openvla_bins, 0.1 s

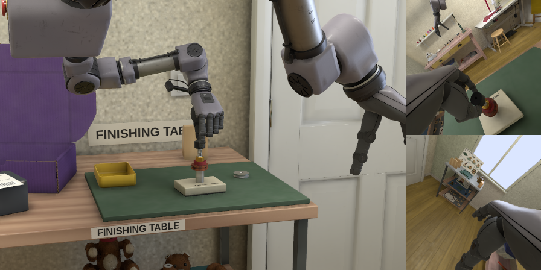R 298 49 1028, 0 98 20, 96 -5 27, 96, tips 15 -12 123, 26 105 124, 5 106 125, -16 106 122, -40 102 103. L -2 20 1758, 0 98 18, -33 -17 93, 14, tips 14 -26 124, 22 -66 125, 5 -44 74, -11 -40 66, -27 -38 59. Base. Camera 524, 0 -98 -20

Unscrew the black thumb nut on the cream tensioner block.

128 128 128 128 128 128 255 128 128 128 128 128 128 128 128 128 128 128 128 128 128 128 128 128 129 128 88 121 0 128 127 128 128 129 128 128 128 128 128 128 128 128 128 128 128 128 128
